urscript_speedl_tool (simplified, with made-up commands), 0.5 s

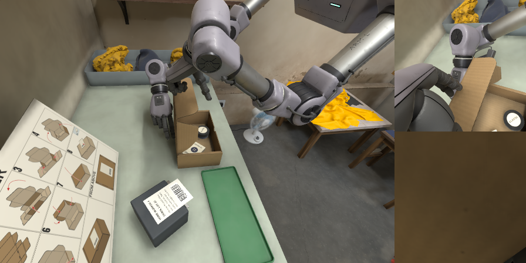R -72 503 521, 16 98 -15, 12 -17 -98, 83, tips 15 -2 124, 25 96 126, 5 96 125, -11 40 66, -27 37 60. L 3 302 470, 26 96 7, 83 -19 -52, 96, tips 15 11 123, 26 -104 125, 5 -105 125, -11 -40 66, -27 -38 60. Base. Camera 566, 5 70 71, 100 -7 0

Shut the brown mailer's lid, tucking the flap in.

right: speedl(in_tool([0.000, 0.000, 0.000, 0.00, 0.00, 0.00]), a=5)
right: rq_move(34)
right: set_thumb([0.000, 0.000, 0.000])
right: set_index([0.000, 0.000, 0.000])
right: set_middle([0.000, 0.000, 0.000])
right: set_ring([0.000, 0.000, 0.000])
right: set_little([0.000, 0.000, 0.000])
left: speedl(in_tool([-0.033, -0.064, -0.008, -0.33, 0.23, -0.03]), a=5)
left: rq_move(0)
left: set_thumb([0.000, 0.000, 0.000])
left: set_index([0.000, 0.000, 0.000])
left: set_middle([0.000, 0.000, 0.000])
left: set_ring([0.000, 0.000, 0.000])
left: set_little([0.000, 0.000, 0.000])
set_base([0.000, 0.000, 0.000])
